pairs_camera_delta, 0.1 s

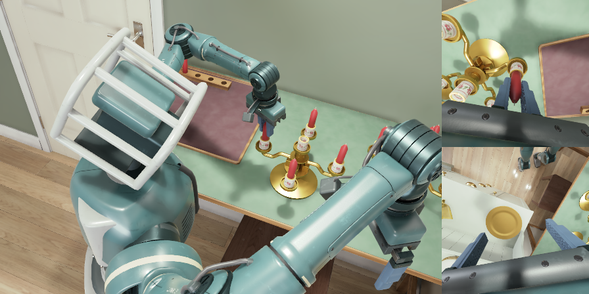R 221 151 661, -4 70 71, -20 -70 68, 110. L 133 -51 1269, 11 62 78, -65 -55 53, 19. Base. Camera 1040, 4 -70 -71

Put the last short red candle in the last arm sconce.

R: position x=+0 y=+0 z=+0 | L: position x=+1 y=+0 z=+1 rotation rx=-0.1 ry=+0.0 rz=+0.1 grip=+14 | base forward=+0 left=+0 turn_left=+0.0
